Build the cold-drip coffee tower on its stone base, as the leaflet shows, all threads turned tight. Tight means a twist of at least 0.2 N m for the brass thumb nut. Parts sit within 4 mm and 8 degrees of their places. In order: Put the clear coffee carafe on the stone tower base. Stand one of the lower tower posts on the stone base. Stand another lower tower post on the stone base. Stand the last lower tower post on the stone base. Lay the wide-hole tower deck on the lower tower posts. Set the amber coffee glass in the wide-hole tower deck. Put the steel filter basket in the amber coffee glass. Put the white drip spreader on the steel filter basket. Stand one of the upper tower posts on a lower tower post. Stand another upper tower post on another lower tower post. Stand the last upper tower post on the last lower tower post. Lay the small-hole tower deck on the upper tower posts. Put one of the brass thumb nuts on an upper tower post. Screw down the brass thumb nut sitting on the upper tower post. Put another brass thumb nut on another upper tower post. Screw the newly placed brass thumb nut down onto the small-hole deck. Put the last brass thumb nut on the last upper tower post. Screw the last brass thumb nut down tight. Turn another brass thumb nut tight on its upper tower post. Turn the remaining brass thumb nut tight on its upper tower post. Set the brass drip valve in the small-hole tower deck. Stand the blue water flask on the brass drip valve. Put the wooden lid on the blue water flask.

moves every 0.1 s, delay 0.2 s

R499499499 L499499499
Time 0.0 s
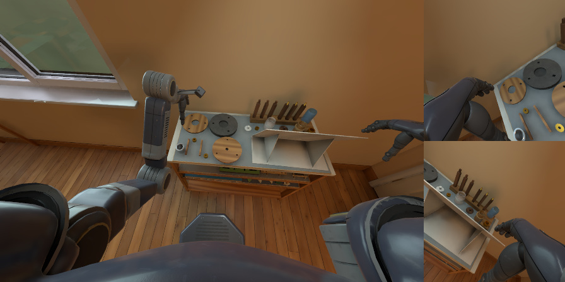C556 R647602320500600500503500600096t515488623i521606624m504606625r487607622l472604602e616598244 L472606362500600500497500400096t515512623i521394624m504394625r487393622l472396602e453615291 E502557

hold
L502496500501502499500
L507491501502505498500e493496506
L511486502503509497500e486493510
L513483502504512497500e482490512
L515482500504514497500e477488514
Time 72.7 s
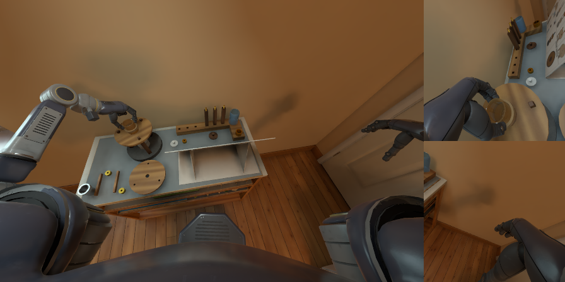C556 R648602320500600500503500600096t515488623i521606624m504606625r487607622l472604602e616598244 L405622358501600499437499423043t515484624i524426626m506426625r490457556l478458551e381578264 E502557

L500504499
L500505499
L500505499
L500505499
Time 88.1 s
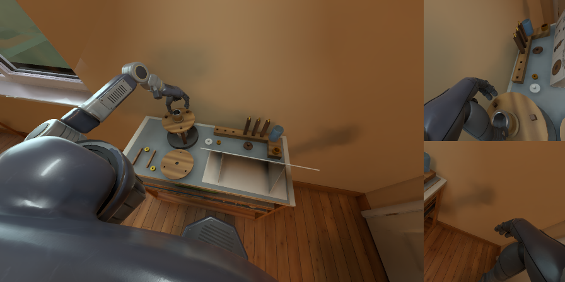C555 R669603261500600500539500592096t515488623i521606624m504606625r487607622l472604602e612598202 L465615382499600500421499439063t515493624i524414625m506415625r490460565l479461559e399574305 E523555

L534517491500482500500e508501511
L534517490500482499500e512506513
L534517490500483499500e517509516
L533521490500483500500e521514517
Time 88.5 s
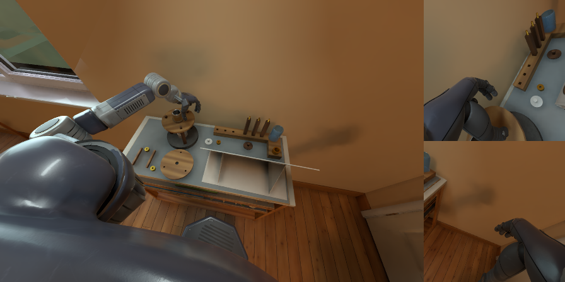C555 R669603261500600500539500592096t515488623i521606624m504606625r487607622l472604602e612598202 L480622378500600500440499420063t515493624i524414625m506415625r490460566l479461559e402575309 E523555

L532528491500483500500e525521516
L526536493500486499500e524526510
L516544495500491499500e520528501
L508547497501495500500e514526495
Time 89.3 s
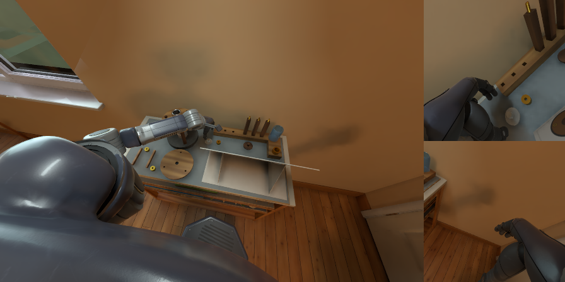C555 R669603261500600500539500592096t515488623i521606624m504606625r487607622l472604602e612598202 L496654374500600500465500406063t515493624i524414625m506415625r490460566l479461559e417594313 E523555

L499506499
hold
hold
hold
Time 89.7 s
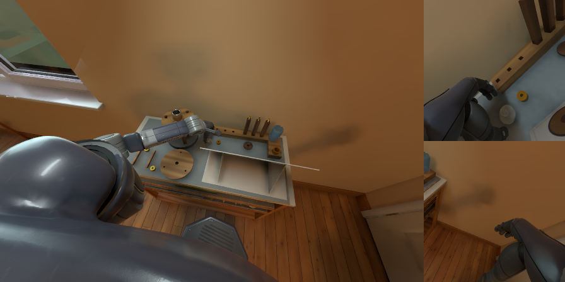C555 R669603261500600500539500592096t515488623i521606624m504606625r487607622l472604602e612598202 L496659374500600500465500406063t515493624i524414625m506415625r490460566l479461559e417596312 E523555

hold
hold
L498499500
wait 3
L500510499t500491500i500509500m500509500
L500520499t500487500i500512500m500512500
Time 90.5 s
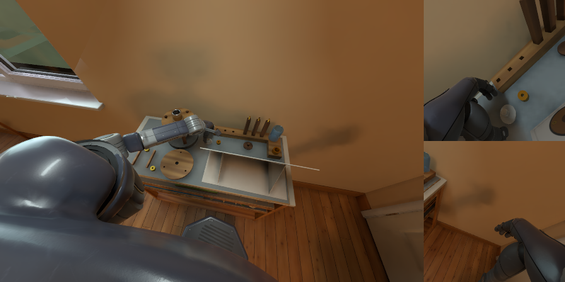C555 R669603261500600500539500592096t515488623i521606624m504606625r487607622l472604602e612598202 L496658374500600500465500406063t515493624i524414625m506415625r490460566l479461559e417596312 E523555

L500522499t500488500i500512500m500512500e506507498
L499517500t500489500i500511500m500511500
L499509500t500492500i500505500m500506500
L499503499t500498500i500505500m500505500
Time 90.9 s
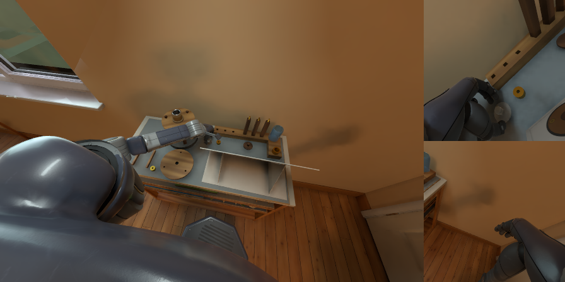C555 R669603261500600500539500592096t515488623i521606624m504606625r487607622l472604602e612598202 L496667374500600500465500406037t515480624i524428625m506428626r490460566l479461559e419599311 E523555

Lt500497500
Lm500503499
Li500503500m500504500
Lt500490500i500505500m500505500
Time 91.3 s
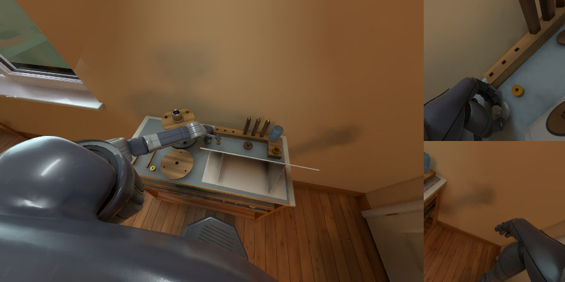C555 R669603261500600500539500592096t515488623i521606624m504606625r487607622l472604602e612598202 L496668374500600500465500406027t515475624i524433625m506434625r490460566l479461559e419599310 E523555

Li500505500m500505500
Lt500495500i500505500m500505500
Lt500496500i500505500m500504500
Lt500494498i499503499m500503499r500500499
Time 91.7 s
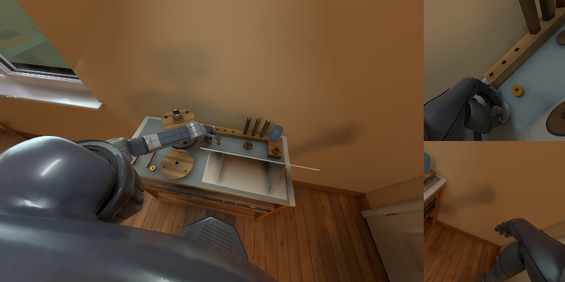C555 R669603261500600500539500592096t515488623i521606624m504606625r487607622l472604602e612598202 L496668374500600500465500406013t515467625i524438625m506440625r490460566l479461559e419599310 E523555

Lt501486495i499506498m499506497r500500497l500500498
Lt502480492i498509496m499509495l501500497
L499497499r500500497
L499486499t501484494i498510496r500500497l501499497
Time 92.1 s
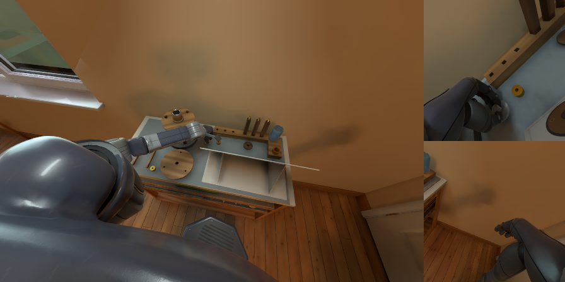C555 R669603261500600500539500592096t515488623i521606624m504606625r487607622l472604602e612598202 L496668374500600500465500406007t516462623i524440625m506442624r490460564l479461558e419599310 E523555

L499472500r500500497
L499460500r500500497l500500498e492482510
L499451500i499509497r500500497l500500498e492477512
L499447499e493476512
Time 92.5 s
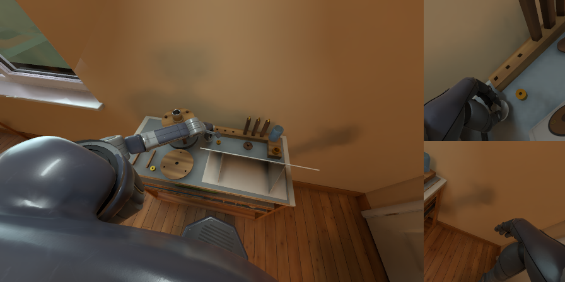C555 R669603261500600500539500592096t515488623i521606624m504606625r487607622l472604602e612598202 L496657374500600500465500406005t516462623i523441624m506443624r490460561l479460555e417595312 E523555

L499447499m500507497r500499497l500499498e494476512
L499448499e496476512
L497448500e497475511
L488451503r499499499l500499499e491475505
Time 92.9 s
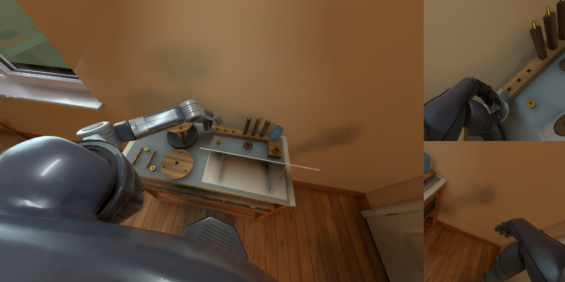C555 R669603261500600500539500592096t515488623i521606624m504606625r487607622l472604602e612598202 L496633374500600500465500406005t516462623i524441625m506442624r490459557l479460552e414584317 E523555

L476457506e485477497
L463470509e479483487
L454482511r500499499e476490480
L449490513e477495476
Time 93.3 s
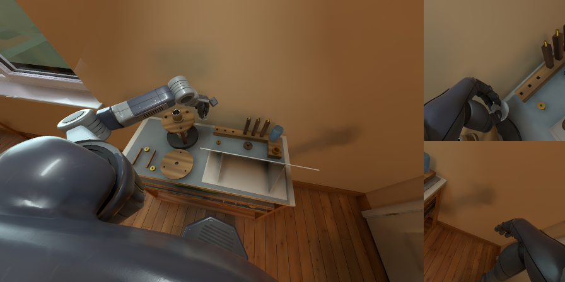C555 R669603261500600500539500592096t515488623i521606624m504606625r487607622l472604602e612598202 L486616376500600500465500406005t516462623i524441625m506442624r490458557l478459552e407575315 E523555

L449494513e480497476
L452495512e484498479
L458497510e488499483
L471503507
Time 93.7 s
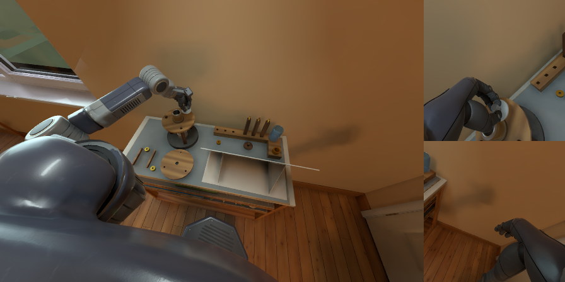C555 R669602261500600500539500592096t515488623i521606624m504606625r487607622l472604602e612598202 L462612383500600500465500406005t516462623i524441625m506442624r490458556l478458551e398573305 E523555

L484508503
L494507501
hold
hold
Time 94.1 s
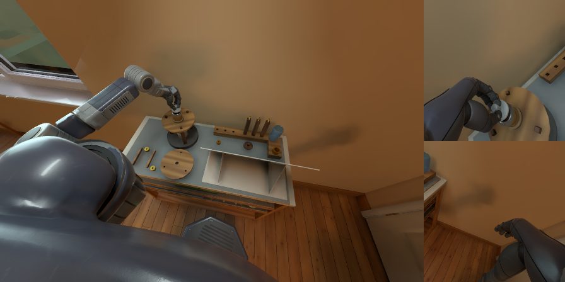C555 R669602261500600500539500592096t515488623i521606624m504606625r487607622l472604602e612598202 L456614384501600500465500406005t516462623i524441625m506442624r490458556l478458551e396574301 E523555

hold
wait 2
L500500498
Lt500484494i498510496r500499500l500500499
hold
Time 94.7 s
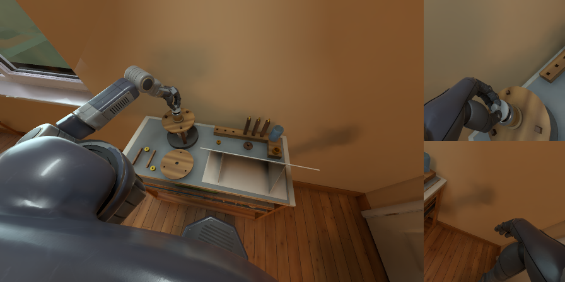C555 R669602261500600500539500592096t515488623i521606624m504606625r487607622l472604602e612598202 L456614384500600500465500406005t516462623i524441625m506442624r490458556l478458551e396574301 E523555

L499499499
hold
hold
L498500499
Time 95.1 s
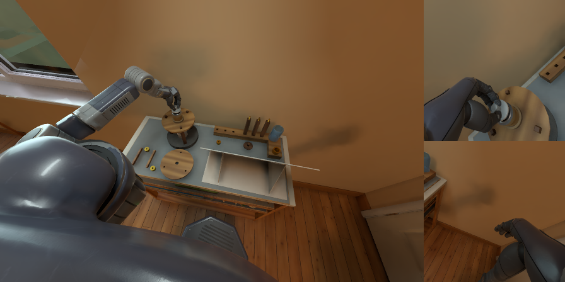C555 R669602261500600500539500592096t515488623i521606624m504606625r487607622l472604602e612598202 L456614384500600500465500406005t515462623i524442624m506442624r490457556l478459551e396574301 E523555

L498501499
L498503499
L499504500
L499504500
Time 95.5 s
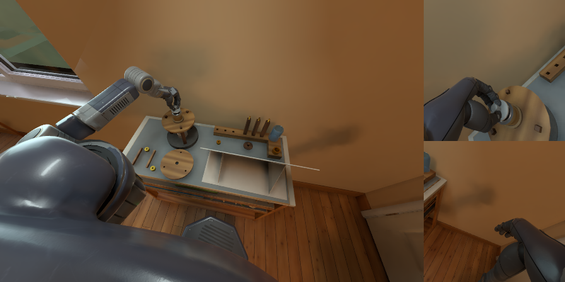C555 R669602261500600500539500592096t515488623i521606624m504606625r487607622l472604602e612598202 L456615384500600500465500406005t515462623i524442624m506442624r490457556l478459551e396575300 E523555

L500502499
L500502498
L500503499
L499505499
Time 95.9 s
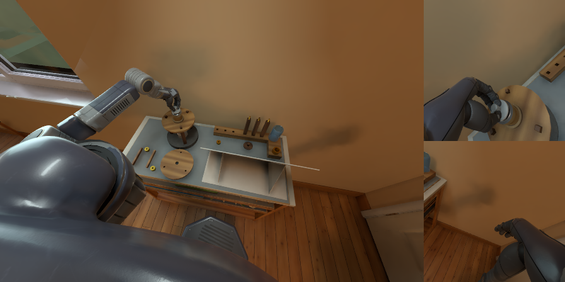C555 R669602262500600500539500592096t515488623i521606624m504606625r487607622l472604602e612598202 L456616384500600500465500406005t514462623i524442624m506442624r490457556l478459551e396576300 E523555

L499500500500500500500
L499499499
hold
hold
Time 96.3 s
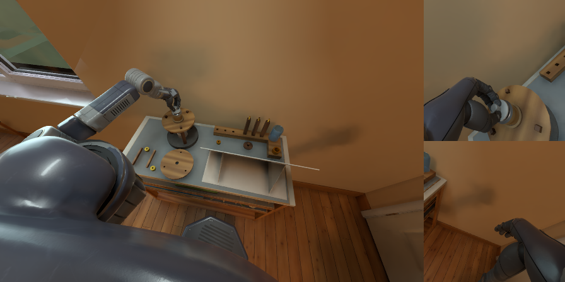C555 R669603262500600500539500592096t515488623i521606624m504606625r487607622l472604602e612598202 L456616384500600500465500406005t514462623i524442624m506443624r490457556l478459551e396576300 E523555

hold
hold
Lt503484494
L500501499499500500500
hold
